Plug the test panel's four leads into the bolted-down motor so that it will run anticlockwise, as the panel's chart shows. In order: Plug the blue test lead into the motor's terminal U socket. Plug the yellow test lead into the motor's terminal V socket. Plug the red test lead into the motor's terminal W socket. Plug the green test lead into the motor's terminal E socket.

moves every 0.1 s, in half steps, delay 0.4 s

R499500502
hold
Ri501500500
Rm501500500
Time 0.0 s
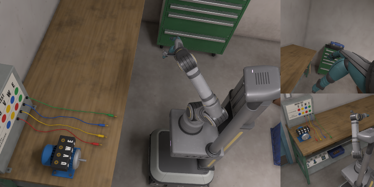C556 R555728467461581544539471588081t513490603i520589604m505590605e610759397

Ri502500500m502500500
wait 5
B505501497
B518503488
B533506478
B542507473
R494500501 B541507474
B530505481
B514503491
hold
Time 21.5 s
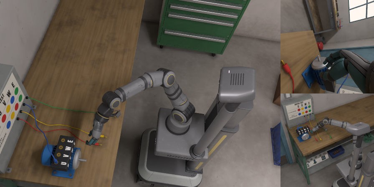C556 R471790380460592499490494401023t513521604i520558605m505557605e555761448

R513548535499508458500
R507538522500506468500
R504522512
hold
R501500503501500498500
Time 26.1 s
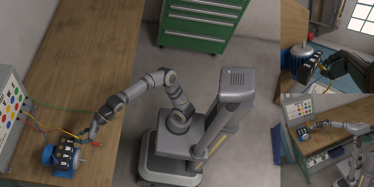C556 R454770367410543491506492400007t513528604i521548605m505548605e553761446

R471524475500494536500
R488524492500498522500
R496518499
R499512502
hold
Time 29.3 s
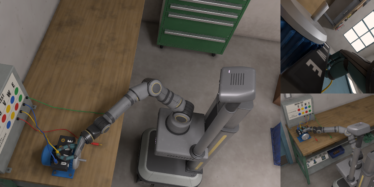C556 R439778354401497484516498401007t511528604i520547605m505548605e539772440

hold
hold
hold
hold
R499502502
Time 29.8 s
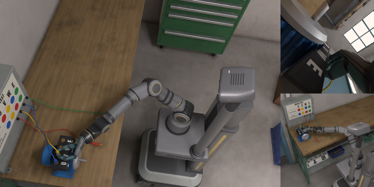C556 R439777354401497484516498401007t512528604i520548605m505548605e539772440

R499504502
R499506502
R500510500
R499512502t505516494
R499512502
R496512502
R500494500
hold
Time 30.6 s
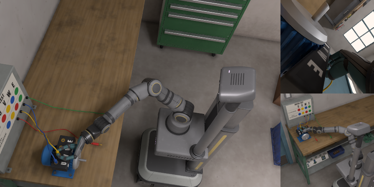C556 R439778354401497484516498401007t511528604i520548605m505549605e539772440

R500494500
hold
hold
hold
R499496502t502508498i499496499m500496499
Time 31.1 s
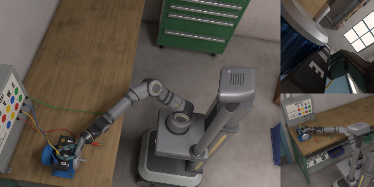C556 R439778354401498484516498401007t514528604i520548605m505548605e539772440

R499492502t499500500i499500500m500499500
R499482502501500498500t500499500i500501500m500501500
R499472502t500499500i500502500m500502500
R496466502504498498500t499499500i500502500m500503500
R493468503504498498500t499498500i500503500m500504500
R493478503502500497500t499497500i500504500m500505500
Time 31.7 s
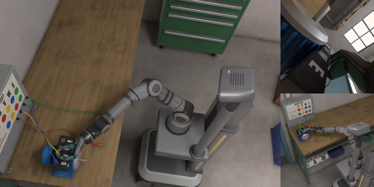C556 R438778354401498484516498401010t514526605i520548605m506549605e539772440

R498488503t499498500i500504500
Ri500503500
Ri500502500
hold
Rt500503500i500497500m500497500
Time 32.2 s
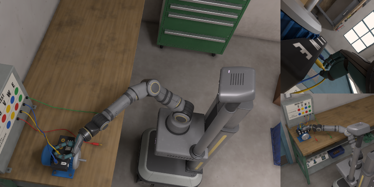C556 R437772354401500484516500401017t513524604i520553605m506554605e538773440

Rt500505500i500495500m500495500
R500500500t500505500i500495500
Rt500505500i500494500m500495500
Rt500504500i500495500m500495500
Rt500504500i500494500m500495500
Rt500505500i500494500m500494500
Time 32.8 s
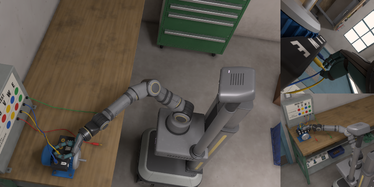C556 R438771355401500484516500401011t513527605i520551605m506551605e538773440

Rt500505500i500496500m500494500
Rt500503500i499499499m500494500
Rt500501499i499499499m499493499
Rt501513496i498491497m499494497
Rt502523491i497487495m498491494
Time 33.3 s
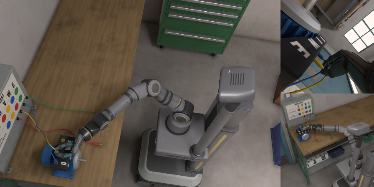C556 R438772354401500484516500401002t513530606i521546607m506544606e538773440

Rt503531487i496484493m498488492
R499506502
R498512503
R499516502
R496522502
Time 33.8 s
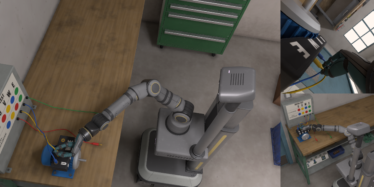C556 R438772354401500484516500401000t512531605i520543606m505542606e538773440

R496528502
R496532502
R494536501
R493538500
hold
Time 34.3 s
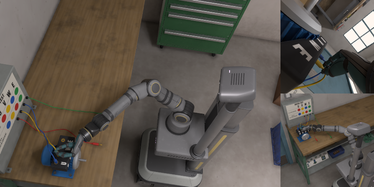C556 R438773354401499484516499401000t511532605i519544606m505541606e538773440

hold
R493528500
hold
hold
hold
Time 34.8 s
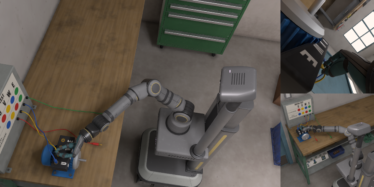C556 R438775355401498484516499401000t511532605i519545606m505541606e538773440

R493512500t504524489i497484493m499491494
R493498500t503511495i500498499m500501497
R494490498505500489500t502495499i501507499m501512499
R497486501505500482500t502489500i501512500m502515500
R507486500503500473500t501487500i501514499m501515500
R523486506500502468500t501489500i500508499m500508500
R538488511500506461500t500496500m500503500
R551490518500508457500i500499500
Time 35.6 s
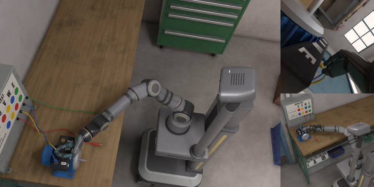C556 R437774355401502484516500401003t512531604i520548606m505547604e537774440

R560496526502508451500t500501500i500499500
R564504534500508447500m500499500
R562514540501508445500t500501500
R559522542501510445500
R552530545501510445500
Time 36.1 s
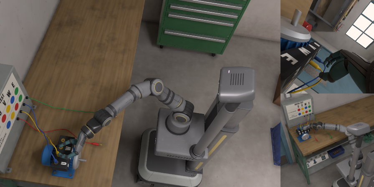C556 R444772356405530487512497401025t513520604i520558605m505558605e544767440

R548534547500510447500
R542540548500508447500
R539544546501508445500
R533550544501508445500
R529554543501508445500
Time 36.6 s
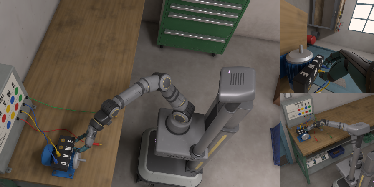C556 R459778366426567494503494400023t513521604i520557605m505557605e550762444

R525560541501508445500
R521564536501510445500
R514564529500510447500
R508558520499508451500
R503548514499506458500
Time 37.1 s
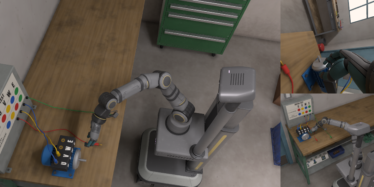C556 R468789376460592498494495400023t513521604i520557605m505557605e548764446

R500536507500504468500
R501520503501502481500
hold
hold
hold
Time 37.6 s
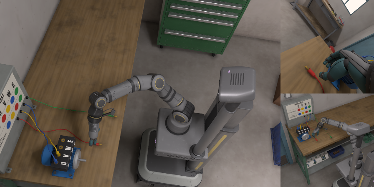C556 R472803381497600499486498401023t513521604i520557605m505557605e541771445

hold
R502522501501502503500
R502544501501502506500
R502552501
R501544503
R499534502
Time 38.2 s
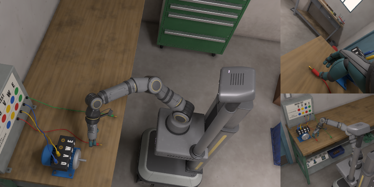C556 R472805381503600499486500401023t513521604i520557605m505557605e540772445

R499526502
hold
R502506501
hold
hold
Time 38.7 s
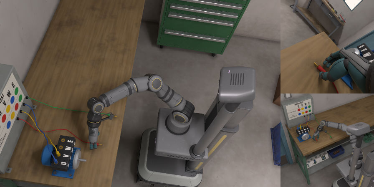C556 R472815381500600500485500401023t513521604i520557605m505557605e540773448

R499500502
Rt500502500i500498500m500498500
Rt500504500i500496500m500496500
hold
Rt500504500i500496500m500496500
Rt500504500i500496500m500496500
Rt500504500i500496500m500496500
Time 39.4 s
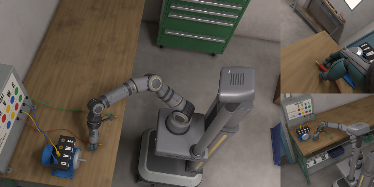C556 R472816381500600500485500401021t513522604i520555605m505555605e540773448

Rt500505500i500496500m500496500
Rt500505500i500495500m500496500
Rt500501500i500495500m500501500
Rt501506498i499499499m500499499
Rt501512496i498497498m500496498
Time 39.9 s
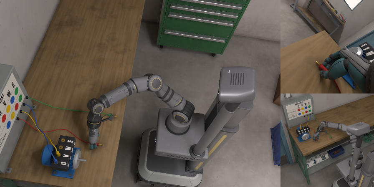C556 R472816381500600500485500401012t512526605i520550605m505550605e540773448

Rt502519493i498494497m499492497
Ri498492497
hold
R500498500501500503500
R503488499500498510500i499491497
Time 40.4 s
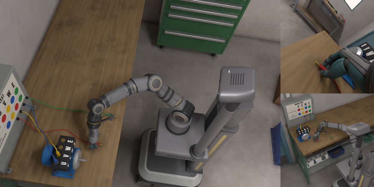C556 R472816381500600500485500401008t513528604i520549605m506549605e540773448

R507472500499498519500
R511448498499496533500
R511428495499494548500e556456521
R505412489500490558500
R493404486499490562500
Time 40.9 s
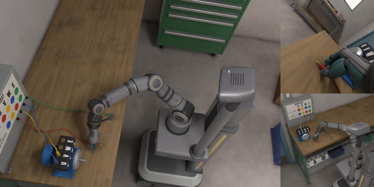C556 R472815381497600500486500401008t513529604i520549605m505549605e542771449

R480400479498490567500
R469404479498490567500
R458410476498490567500
R449416475500490568500
R440422471499490569500t501515495m500492496
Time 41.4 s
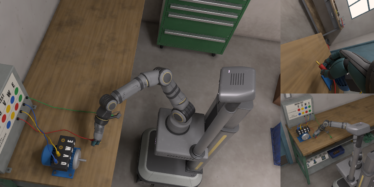C556 R472797379458591498492494400008t513529604i520549605m505549605e555762452

R435428468497490568500
R424440466497492568500
R418452464498492567500
R420474465500492565500
R429496469499492559500
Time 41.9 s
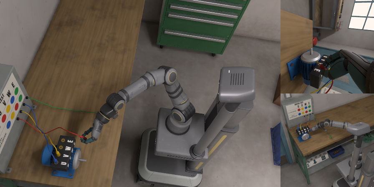C556 R458775371415552492506493400008t512528604i520549605m505549605e555761450

R451514479498492549500
R473522489500494536500
R491520496500496522500
R497514501
R499510502
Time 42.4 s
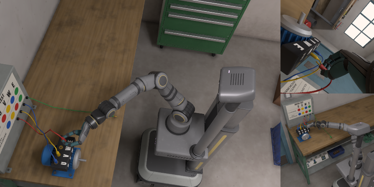C556 R442767364402510486514496401008t512528604i520548605m505549605e542770448

R499508502
hold
hold
hold
R502500501
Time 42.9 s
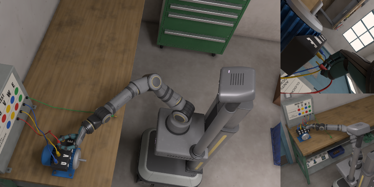C556 R439771363401497484516498401008t512528604i520548605m505549605e540774449

R502504501
R501508503498500499500
R501510503
R499512502
R500512500
R500512500
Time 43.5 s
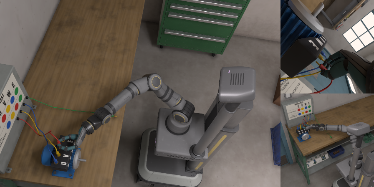C556 R440772363401497484516498401008t512528604i520548605m505549605e540774449

R502512501
R501510503
R501508503
R499506502
hold
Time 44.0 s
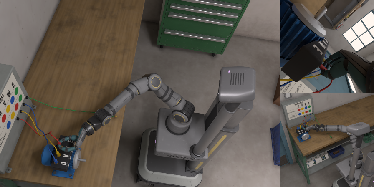C556 R440775363401498484516497401008t512528604i520548605m505549605e540774449

R500504500
hold
R500504500
R499506502
R499508502
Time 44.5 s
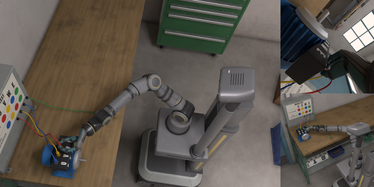C556 R440777363401498484516497401008t512528604i520548605m505549605e539774450

R501510503
R499512502
R499512502
hold
hold
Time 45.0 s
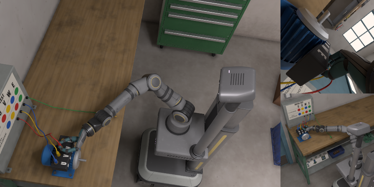C556 R440778363401497484517497401008t511528604i520548605m505549605e539774450

hold
R499500502t502509498i499496499m500495498
R499494502t500501500i500499500m500499500
R499484502501502498500t500499500i500501500m500501500
R496472502502502497500t500499500i500502500m500502500
R496464502t499498500i500502500m500503500
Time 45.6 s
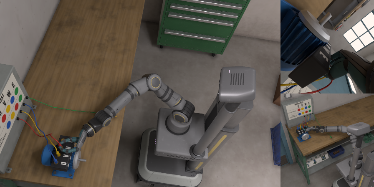C556 R440779363401497484516497401008t511528604i520548605m505549605e539775450

R493464503504500498500i500503500m500503500
R496476502t500497500i500505500m500504500
hold
Rt501499500m500503500
hold
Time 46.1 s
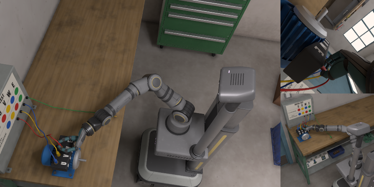C556 R439773363401500484516499401013t511525605i520551606m506552605e540774448

hold
Rt501505500i500497500m500497500
Rt501507500i500494500m500495500
hold
Rt500506500i500494500m500495500
Rt500506500i500494500m500495500
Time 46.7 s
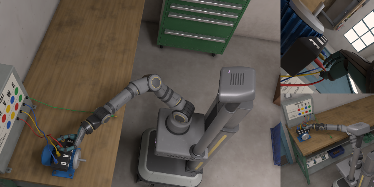C556 R439772363401500484516499401019t512523605i520555605m506555605e539774448

Ri500494500m500495500
Rm500495500
Rt500501499i500499499m500495500
Rm500494500
Rm500494500
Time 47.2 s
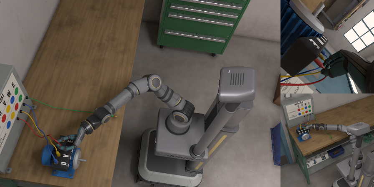C556 R439772363401500484516499401004t513532605i520548606m506548605e539774448

Rt500503499i499498499
Rt501511497i499495499m499497498
Rt501516495i498493498m499496496
hold
R500500500
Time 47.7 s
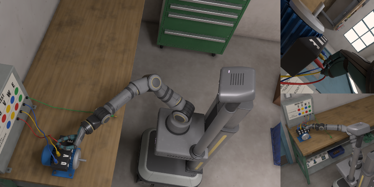C556 R439772363401500484516499401003t513529605i520547605m506542606e539774448

R500506500m499494497
R499512502t502515495
R499518502
R498522503t502517494i499492497m499493496
R497526501t503519492i498490496m499491495
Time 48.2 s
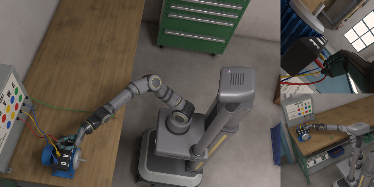C556 R439772363401500484516499401001t512531605i520546606m506543605e539774448

R497528501t503522491i498489496m499490495
R496528499t504524490i497488495m499489494
R494530501t504526488i497487494
R494530501m498489493
hold
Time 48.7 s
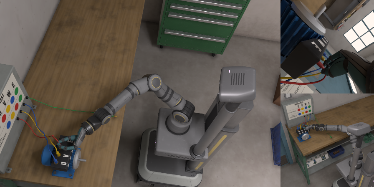C556 R439774363401499484516499401000t511532605i520546606m506542605e539774448

hold
hold
Rt505526488
Rm498490494
hold
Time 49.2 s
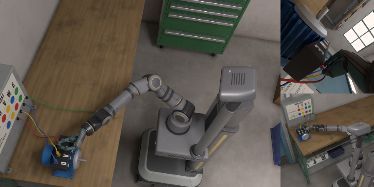C556 R439775363401497484516498401000t510532605i518546606m506542605e539774448

R494518498t505523490i499488495m498492495
R494504498t504510496i501497498m500502499
R494494498504500491500t503495499i502508499m501512500
R496488499505500486500t503489500i502512500m502516501
R506486502503500478500t502488500i502512500m502516501
R524484507500504471500i501507501m501508501
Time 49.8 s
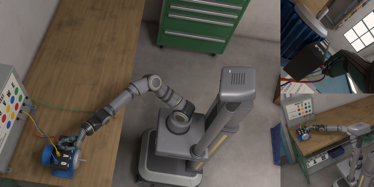C556 R439775363401499484516499401000t510532605i518546605m503541604e539774448

R545486519499506463500t500496500i500502500
R564494534499508456500t500499500i500499500m500499500
R577504554499510448500t500501500
R585516574499512441500
R586528587499512437500
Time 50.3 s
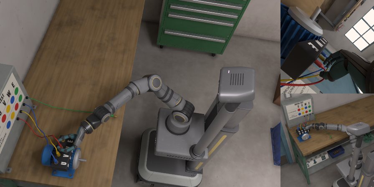C556 R441773363402514485514498401024t513521604i520558605m506558605e543770447

R583536595499512437500
R575540599499512437500
R570542600498512436500
R566546602498512436500
R563550603498512436500
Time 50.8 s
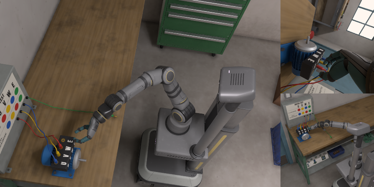C556 R459777378416553493504493400023t513522604i520557605m506557605e559761456

R560554604498512436500
R558558604499512434500
R552560598498512436500
R544558588498510438500
R533552568499510448500
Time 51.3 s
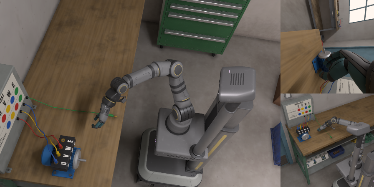C556 R476788401450587498491493401023t513522604i520557605m506557605e567762466

R519544547501506460500
R511532527501504474500
hold
hold
hold
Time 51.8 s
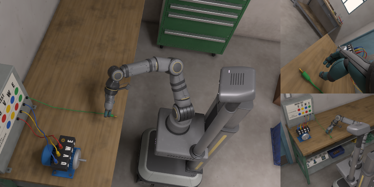C556 R488803421497600500480499402023t513522604i520557605m506557605e566766470

hold
hold
R500522500499502502500
R500544500499504504500
R500552500
R500546500
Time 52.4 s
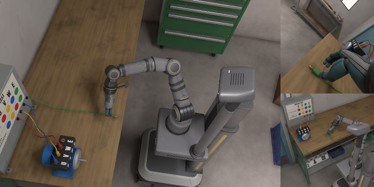C556 R489805422502600500479500402023t513522604i520557605m506557605e565767470

R500534500
R500526500
R500514500
hold
hold
